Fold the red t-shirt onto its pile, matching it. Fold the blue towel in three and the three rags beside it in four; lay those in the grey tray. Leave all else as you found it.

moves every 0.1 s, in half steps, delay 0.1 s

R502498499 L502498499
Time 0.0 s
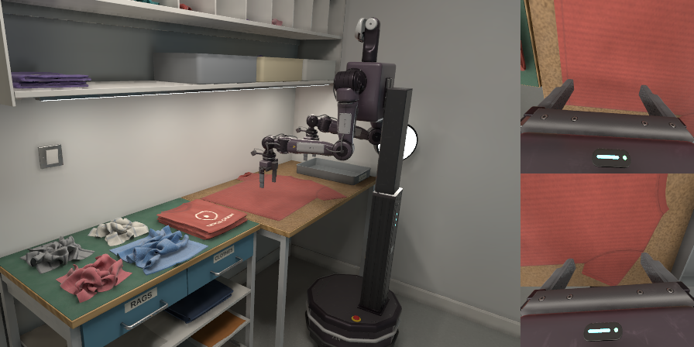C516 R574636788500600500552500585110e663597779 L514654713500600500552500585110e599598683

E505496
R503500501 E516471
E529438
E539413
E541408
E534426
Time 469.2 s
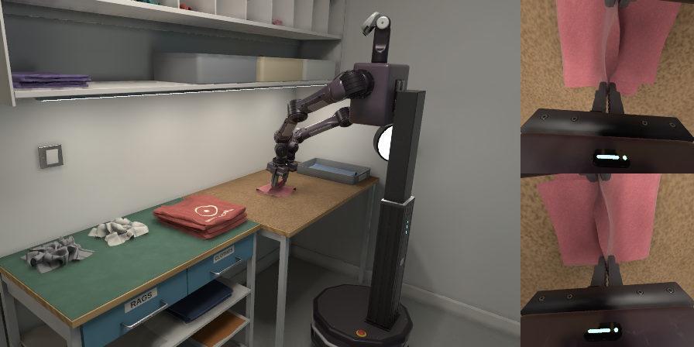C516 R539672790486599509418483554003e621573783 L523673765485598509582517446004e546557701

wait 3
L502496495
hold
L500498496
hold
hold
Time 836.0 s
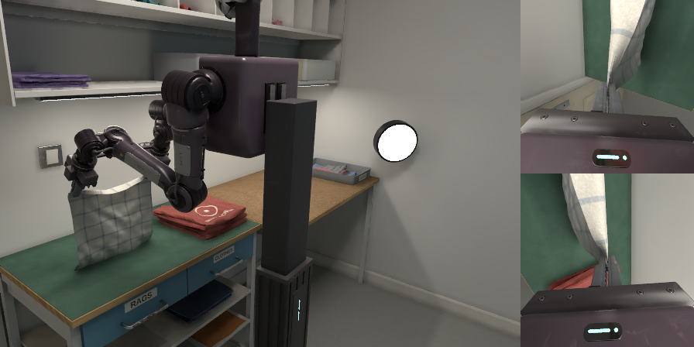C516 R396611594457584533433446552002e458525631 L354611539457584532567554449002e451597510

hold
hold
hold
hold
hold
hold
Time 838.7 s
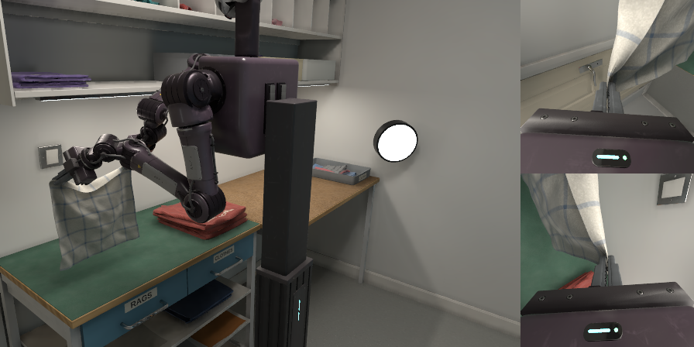C516 R382599582440567544447426540002e447512607 L344599532417554513546580461002e466598495

R513492527504500507500 L512490521512512507500
R517494529504500507500 L513494523511514505500e519496492
R520496530504500507500 L517496525511516502500e512498478
R523500530506500506500e505482504 L521498524513516498500e511498488
R528502532507500507500e504474495 L523500523514518496500e511498505
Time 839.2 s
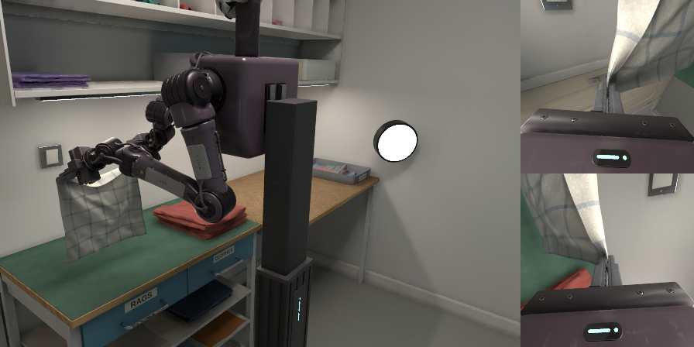C516 R386597590436561547452421537002e449510611 L347597538418549529538585465003e473597493

R533502531506500508500e504482499 L526502524513518494500e503498501
R535506534504500507500e504494509 L529504526513518491500e493502490
R538508535506500506500 L534508525511518488500
R537508530504500507500 L533510521510518486500
R524506518 L521506513506512491500
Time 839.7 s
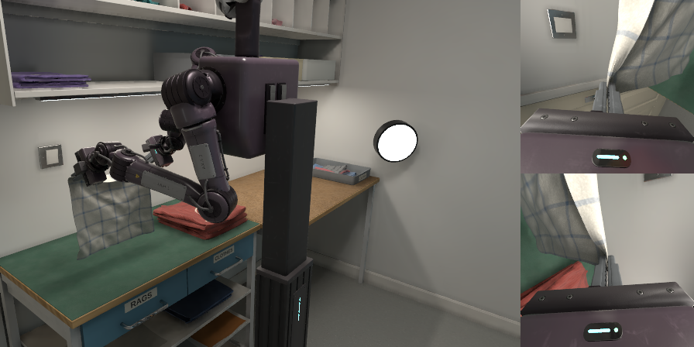C516 R394599599432554550456416532002e450506612 L354599544428551547541586469003e475596492

L509502506502504496500
R504498499
hold
hold
hold
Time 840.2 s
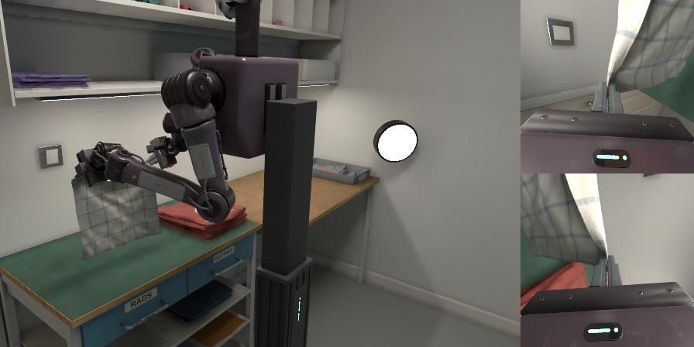C516 R396600600432553550457415532002e450507612 L355600545432553551542585469003e474597493

L503498501500500500500
L503498501
hold
hold
hold
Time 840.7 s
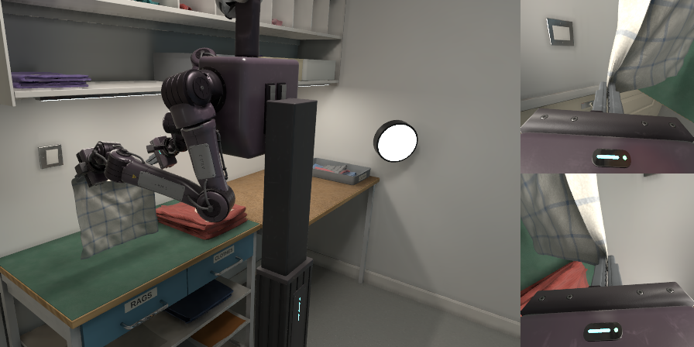C516 R396600600432553550457415532002e450507612 L355600545432553551543585469003e474597494

hold
hold
hold
hold
hold
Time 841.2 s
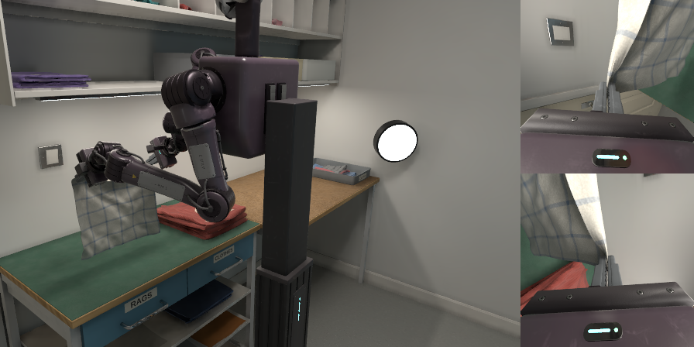C516 R396600600432553550457415532002e450507612 L355600545432553551543585469003e474597494

hold
hold
hold
hold
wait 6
B496500500
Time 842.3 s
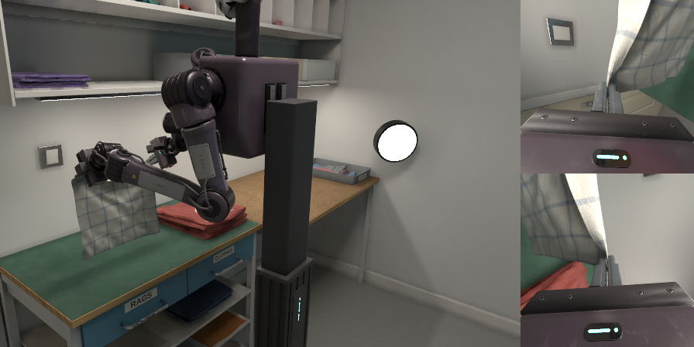C516 R396600600432553550457415532002e450507612 L355600545432553551543585469003e474597494

B487501499
B474502498
B462502498
B453503498
B446504497
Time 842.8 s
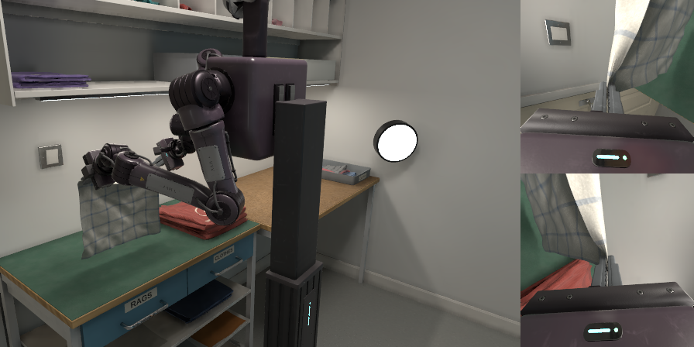C516 R406600593432553550457416532002e458507606 L365600538432553551543585468003e482597487

B440504496
B437504496
B438504496
B440504496
B443503496
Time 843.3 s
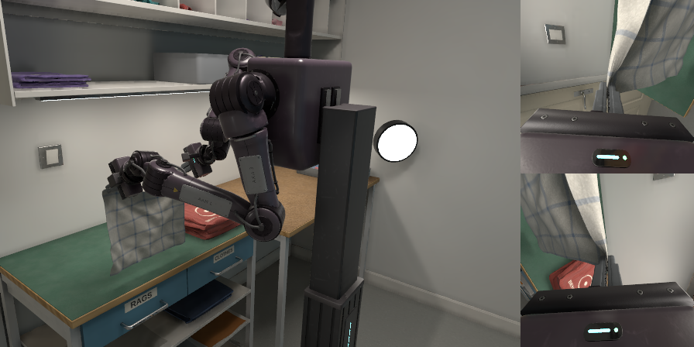C516 R434600573433553552458415533002e485507586 L392600519433553552542585468003e507597467

R501500502 B450503497
B459503498
B468502498
R498502504500500500500 B480501499
L499500506 B492500500
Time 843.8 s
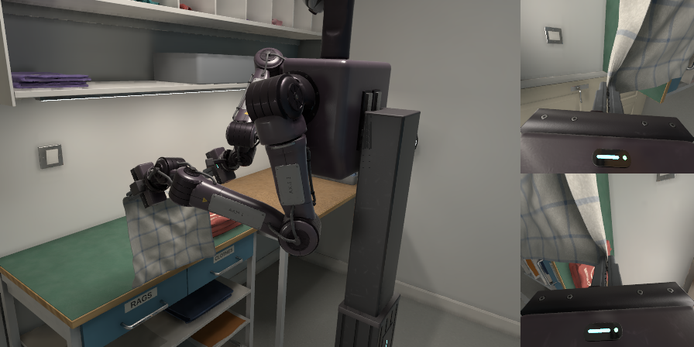C516 R454599559433553552459415533002e507507571 L411600505433553553541585468003e526597451

B499498500
B501493500
B502486500
B502480500
B501475500
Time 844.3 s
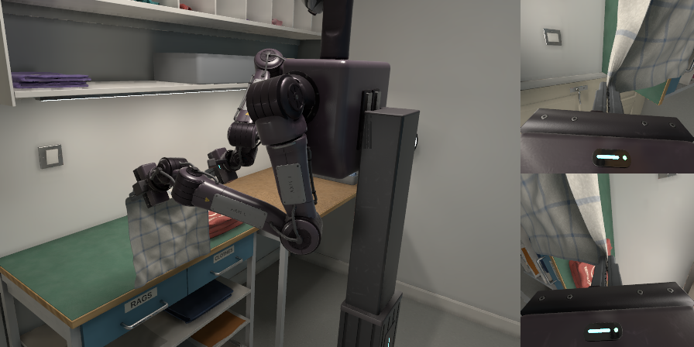C516 R455600562434553552458415533002e510507572 L412600508434553553542585468003e529597453

B501469500
B502464500
B503460501
B503456501
B504451501
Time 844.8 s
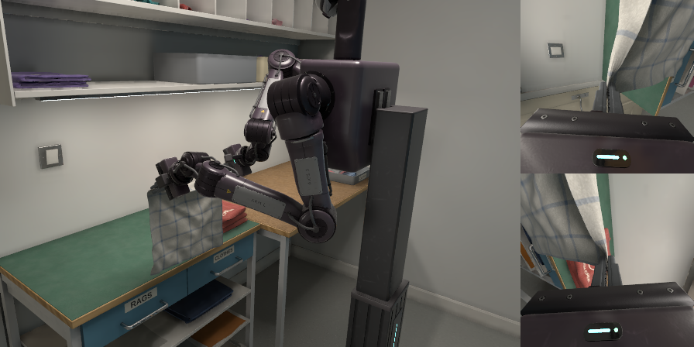C516 R466600578433553552458415533002e519507587 L424600524433553553542585468003e539597468

B504446500
B504443500
B504440501
B504438501
B505435501
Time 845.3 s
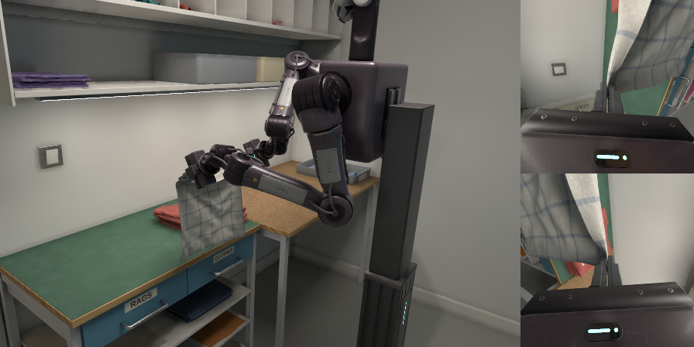C516 R483600605433553552458415533002e535507613 L440600551433553552542585468003e555597493

B505433500
B505432501
B505432501
B505431501
B505431500
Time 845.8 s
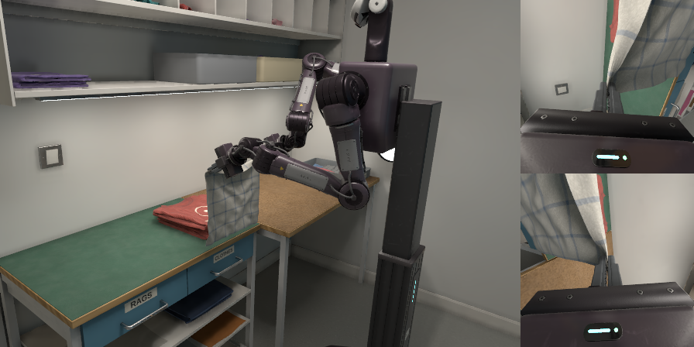C516 R502600636433553552458415533002e554507644 L460600582433553552542585468003e575597525

B505432501
B505433501
B505434501
B505436501
B504439501
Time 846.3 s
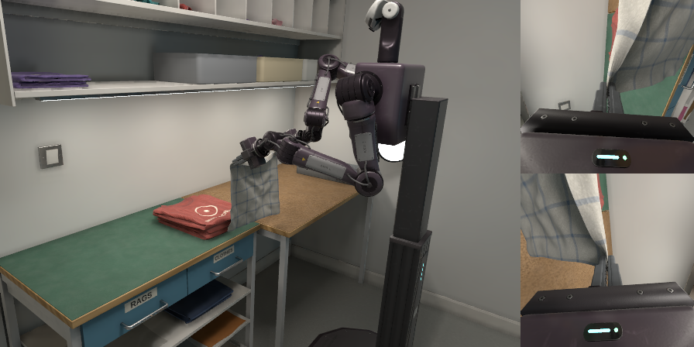C516 R521600668433553552458415532002e573507676 L479600614433553552542585468003e595597557

B504442500
B504445500
B504449501
B503453501
B503458500
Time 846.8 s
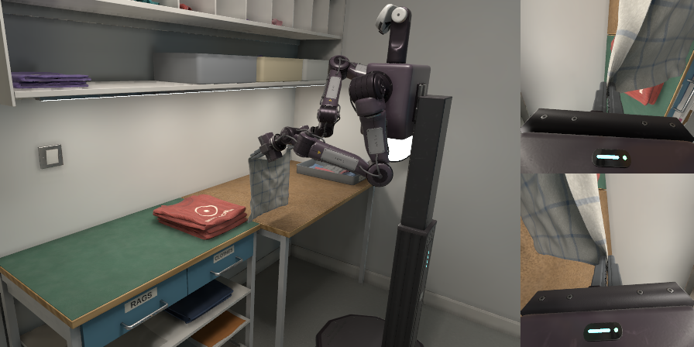C516 R537600694433553551458415532002e590507703 L495600640433553552542585468003e611597584

B503463500
B502467501
B502473501
B502478500
B501484500
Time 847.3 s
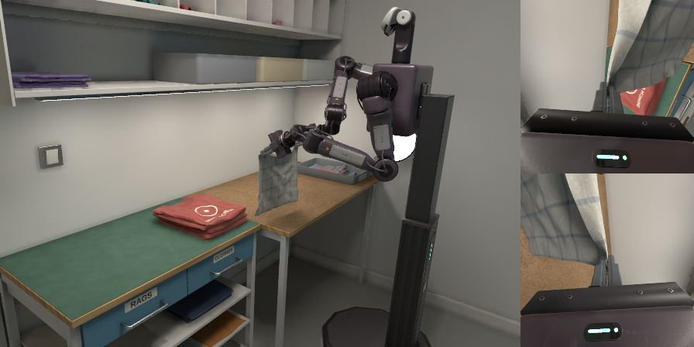C516 R547600710432553551458415532002e600507720 L505600656433553552542585468003e622597601

B500490500
B500495500
B504495500
B510488500
B518477500
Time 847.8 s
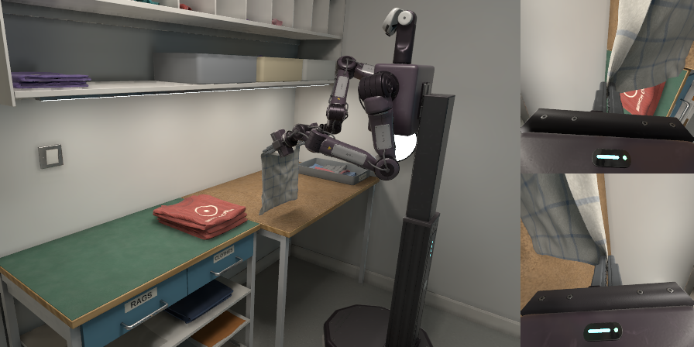C516 R549599714432553551458415532002e602507725 L507600659433553552542585468003e624597606

B526466500
B532458500
B535454500
B537452500
B537452500
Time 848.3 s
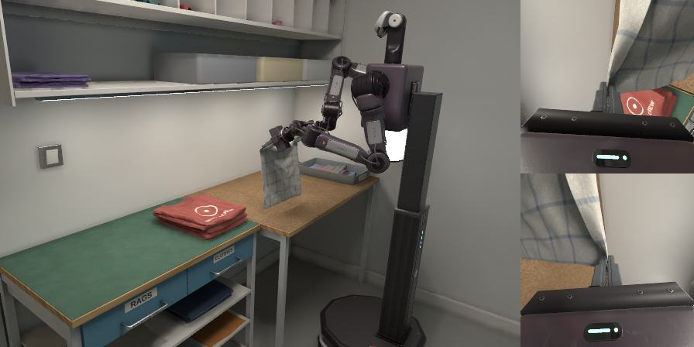C516 R547600742433553551458415533002e602507750 L506600688433553552542585468003e623597630

B535455500
B531460500
B526467500
B519475500
B511485499
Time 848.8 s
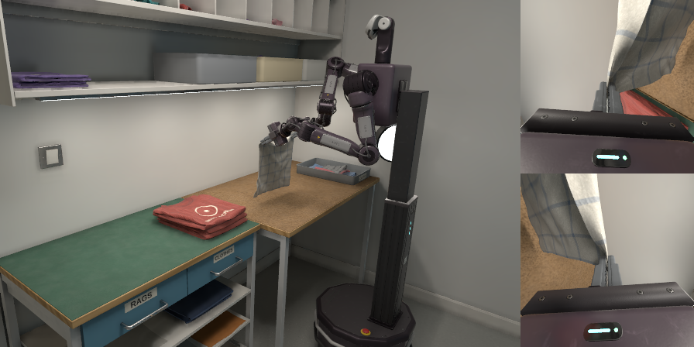C516 R546600770433553551458415533002e600507779 L504600716433553551542585468003e622597660

hold
hold
hold
hold
hold
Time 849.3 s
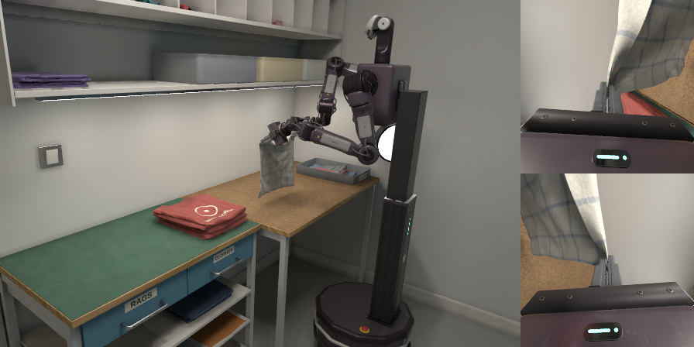C516 R546599771433553552458415532002e600507783 L505600716433553552542585468003e622597664

hold
hold
hold
hold
hold
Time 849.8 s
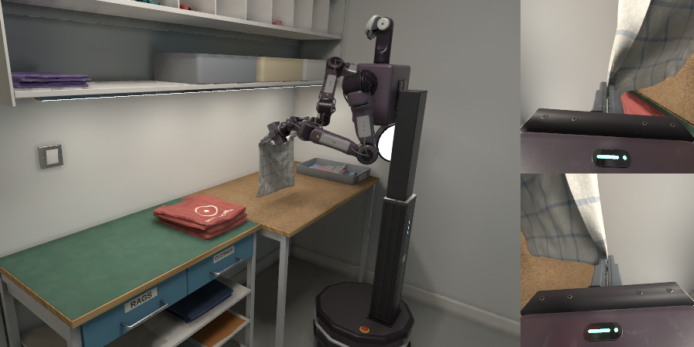C516 R546600773433553551458415532002e600507784 L504600718433553552542585468003e622597664

hold
hold
hold
hold
hold
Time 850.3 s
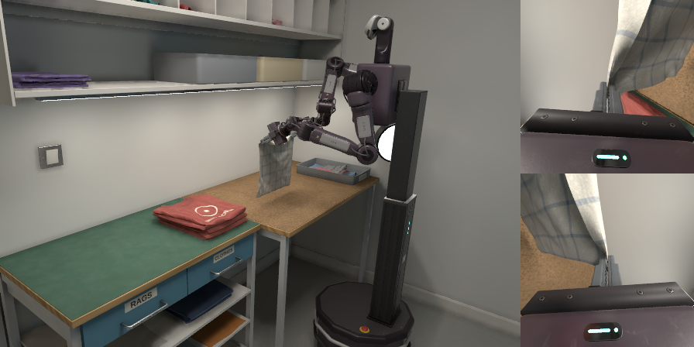C516 R546600772433553551458415532002e600507784 L504600718433553552542585468003e622597664

hold
hold
hold
hold
hold
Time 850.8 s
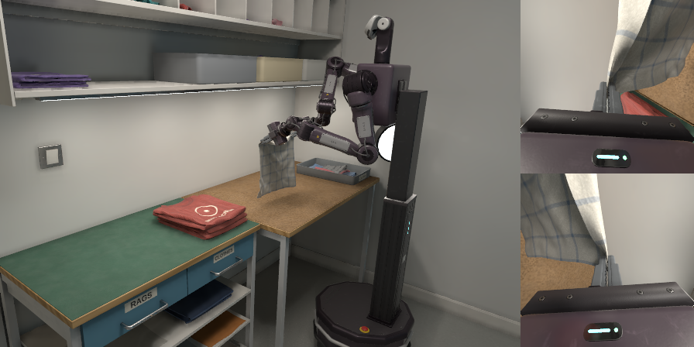C516 R546600772433553551458415532002e600507784 L504600718433553552542585468003e622597664

hold
hold
hold
hold
hold
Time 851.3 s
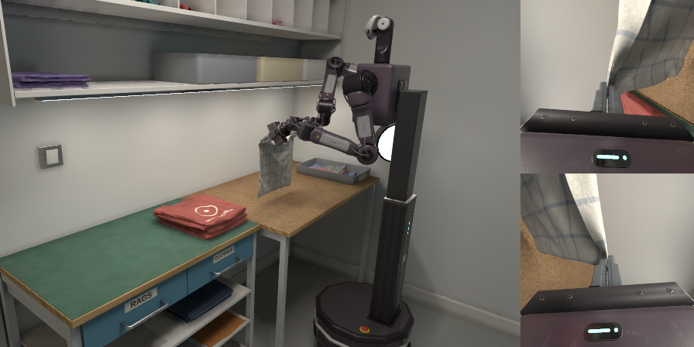C516 R546600772433553551458415532002e600507784 L504600718433553552542585468003e622597664

hold
hold
hold
hold
hold
